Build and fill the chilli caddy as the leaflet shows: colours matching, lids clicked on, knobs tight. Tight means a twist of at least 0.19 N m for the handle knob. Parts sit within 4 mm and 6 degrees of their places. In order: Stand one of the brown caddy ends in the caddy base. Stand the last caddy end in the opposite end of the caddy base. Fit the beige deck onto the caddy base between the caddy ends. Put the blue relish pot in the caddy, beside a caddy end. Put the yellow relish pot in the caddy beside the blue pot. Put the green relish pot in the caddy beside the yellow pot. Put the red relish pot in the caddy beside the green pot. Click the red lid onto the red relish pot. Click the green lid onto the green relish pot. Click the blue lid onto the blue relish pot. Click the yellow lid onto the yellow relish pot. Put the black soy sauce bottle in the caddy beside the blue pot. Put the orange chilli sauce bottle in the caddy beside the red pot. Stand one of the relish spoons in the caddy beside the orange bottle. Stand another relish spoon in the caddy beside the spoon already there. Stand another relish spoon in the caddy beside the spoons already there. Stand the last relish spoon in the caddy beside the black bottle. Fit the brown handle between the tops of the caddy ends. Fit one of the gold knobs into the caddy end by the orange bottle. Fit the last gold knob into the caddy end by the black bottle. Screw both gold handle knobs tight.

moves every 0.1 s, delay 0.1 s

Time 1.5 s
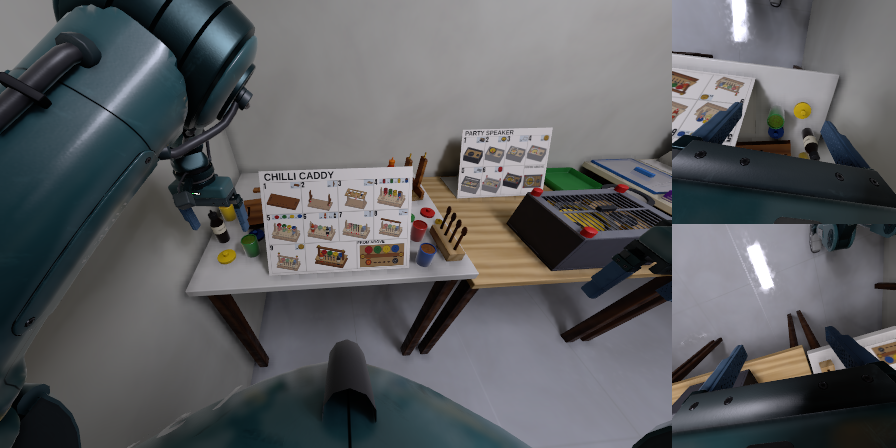C542 R615581296500600500400500504110e629517223 L429592347500600499400500505110e471501297

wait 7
L499499501
L496497505501502501500
L491494513502504502500e499506504
L486490521504507503500e498509506
L482485529505510505500e497512508
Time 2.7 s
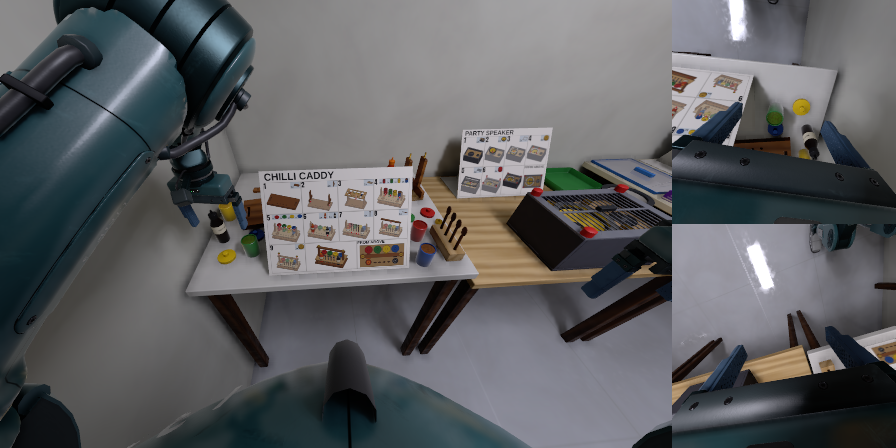C542 R615581296500600500400500504110e629517223 L427591349499600501400498508110e470502297

L478480534505514507500e495515510
L477476538505518509500e495519511
L479474540505521511500e495522512
L484473541503524513500e495525512
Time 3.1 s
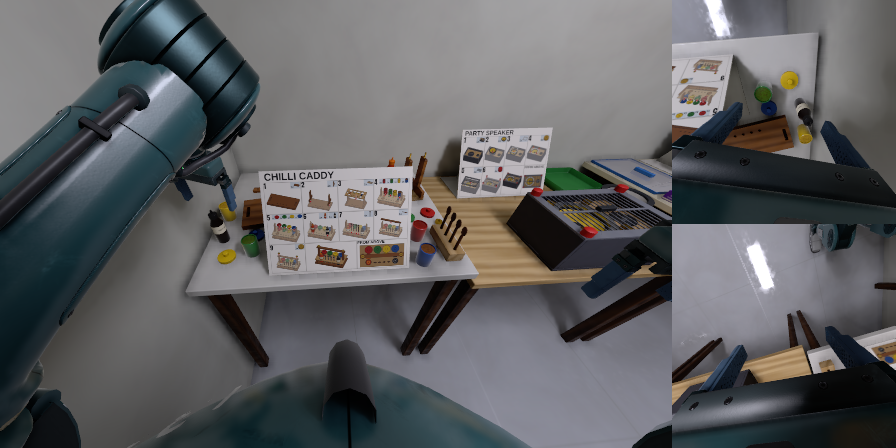C542 R615581296500600500400500504110e629517223 L417582366489599510406486530110e468510303

L490474540500528515500e494526511
L497477537497530517500e494526510
L505483533495532518500e495527510
L514491528492532517500e496528508
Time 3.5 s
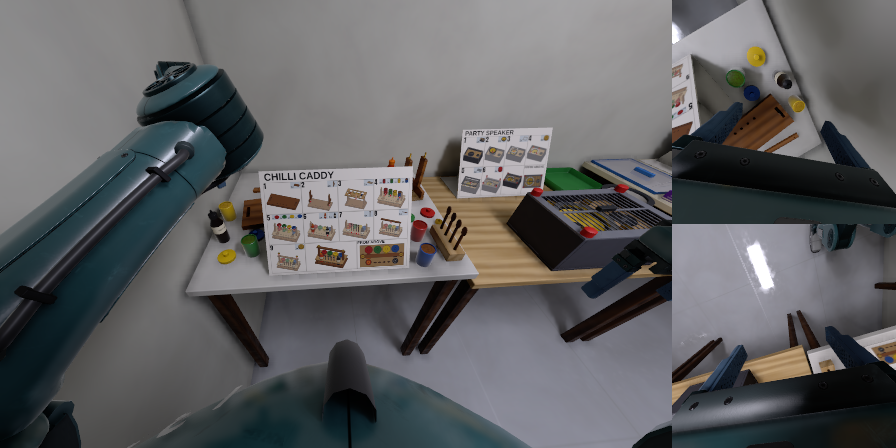C542 R615581296500600500400500504110e629517223 L414571382473595517431469565110e465522307

L520500523488532517500e495527506
L523508517486530517500e496525505
L523514512485528515500e496522503
L522517507485524513500e496521501
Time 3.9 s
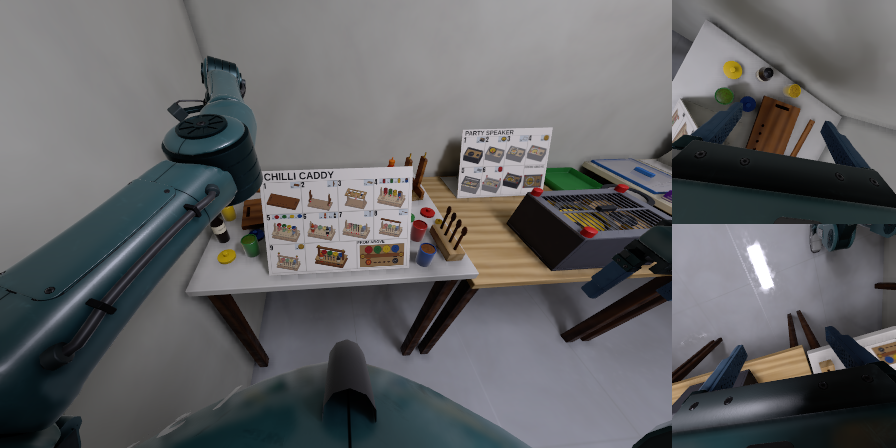C542 R615581296500600500400500504110e629517223 L422572391458589516476472593110e463532310

L519518503487520511500e499518501
L516517500489515508500e500514501
L511511499492510505500e499508499
L505507499496506503500
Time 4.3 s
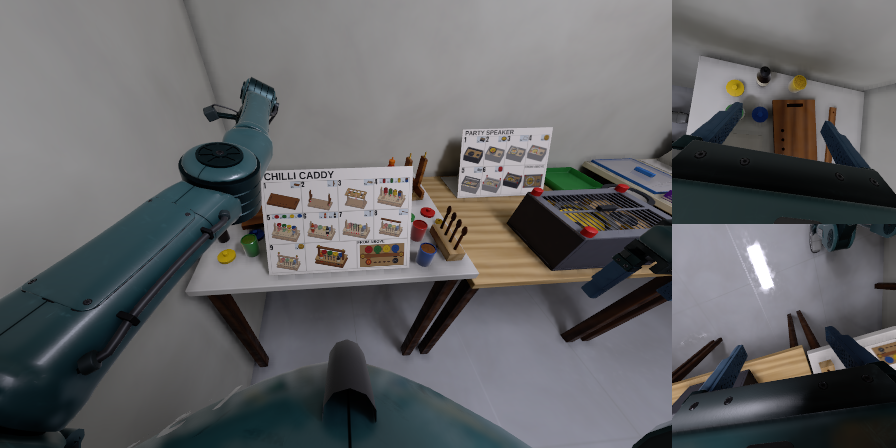C542 R615581296500600500400500504110e629517222 L430579392449585513506489599110e462538310

L501503500498502501500
hold
hold
hold
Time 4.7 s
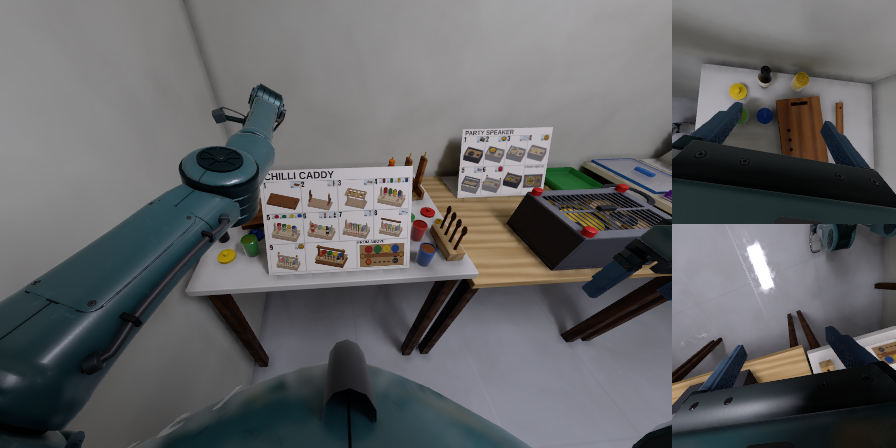C542 R615581296500600500400500504110e629517222 L431580392448585512509492599110e461538310

R500499500 L500499500
R500493500e500492500 L500493500e503494499
R500485500e500484500 L500485500e503486499
R500479500e500479500 L500479500e501480500
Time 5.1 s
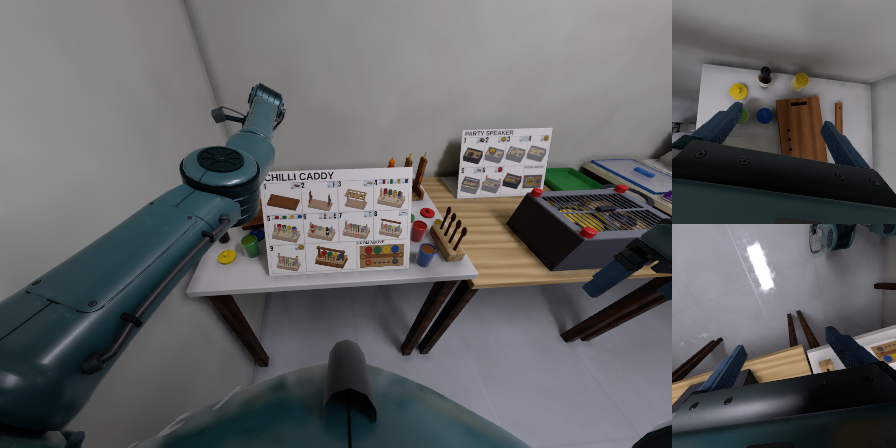C542 R615581296500600500400500504110e629517222 L431579392448585512509491599110e462538310

R500480500e500480500 L500479500e500480500
R500484500e500482500 L500483500e501483500
R500491500e500488501 Le501491500
Re500496501
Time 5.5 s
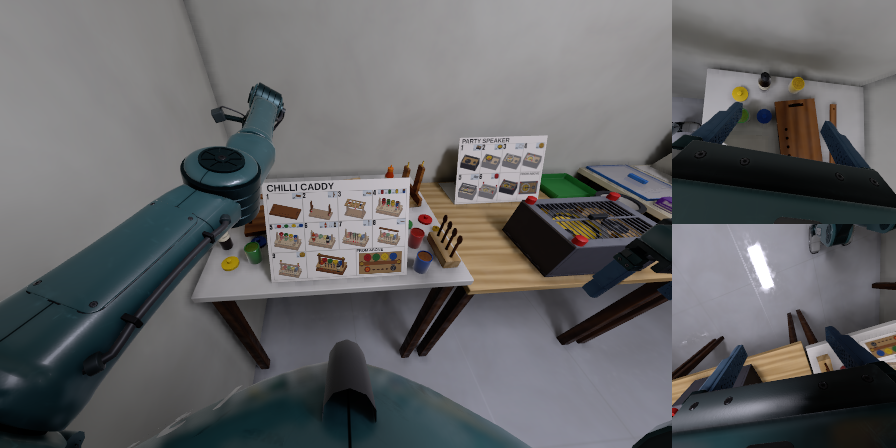C542 R616581296500600500400500504110e629516223 L431580392448585512509491599110e462539310

hold
hold
hold
R500500500 L500499500
